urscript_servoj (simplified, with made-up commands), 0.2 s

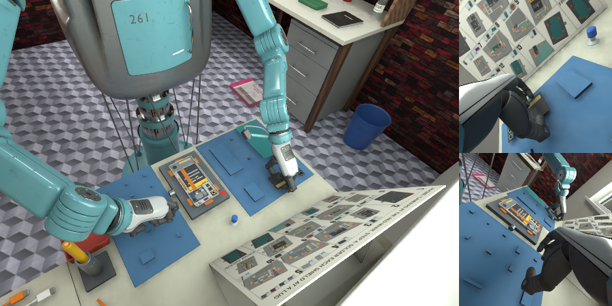R joints 49 40 -54 75 91 -65 -69, 489 -215 56, 0 0 -100, 9 100 0, 25, tips 16 19 106, 17 74 107, 7 44 74. L joints 37 24 -52 83 12 -59 47, 542 150 6, -1 0 -100, -100 5 1, 26, tips 16 -19 106, 16 -76 107, 6 -44 73. Torso joints 319. Base. Camera 761 -257 641, -47 42 -77, 58 81 9
right: servoj([0.8503, 0.7024, -0.9459, 1.3079, 1.5902, -1.1362, -1.2117])
right: rq_move(189)
right: set_thumb([0.016, 0.019, 0.106])
right: set_index([0.017, 0.074, 0.107])
right: set_middle([0.007, 0.044, 0.074])
left: servoj([0.6466, 0.4144, -0.9068, 1.4466, 0.2072, -1.0339, 0.8204])
left: rq_move(186)
left: set_thumb([0.016, -0.019, 0.106])
left: set_index([0.016, -0.076, 0.107])
left: set_middle([0.006, -0.044, 0.073])
set_torso([0.319])
set_base([0.000, 0.000, 0.0000])

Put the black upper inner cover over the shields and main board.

right: set_index([0.016, 0.074, 0.107])
left: servoj([0.6476, 0.4165, -0.9055, 1.4536, 0.2092, -1.0401, 0.8197])
left: rq_move(225)
left: set_thumb([0.016, -0.023, 0.105])
left: set_index([0.017, -0.071, 0.106])
left: set_middle([0.006, -0.044, 0.070])
